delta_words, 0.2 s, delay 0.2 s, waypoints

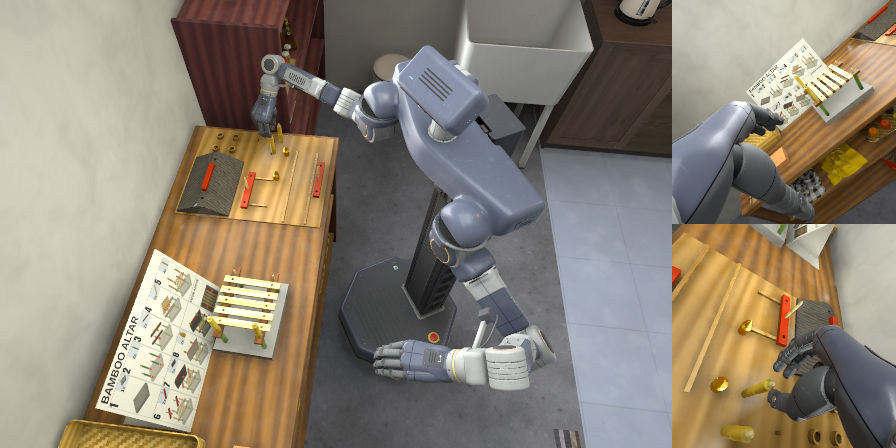R -246 1244 1183, 0 100 0, -38 0 -93, 21, tips 15 29 125, 24 65 125, 6 65 125, -10 40 66, -21 39 60. L 147 979 264, -23 97 6, 94 24 -26, 96, tips 15 12 123, 21 -106 124, 4 -106 125, -13 -107 122, -28 -104 102. Base. Camera 1374, 0 85 53, 100 0 0

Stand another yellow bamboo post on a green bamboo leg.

R down 30 tipaway 0 close 1i500500500m500500500r500500499l501500500 L right 0 tipnear 1 B500500500
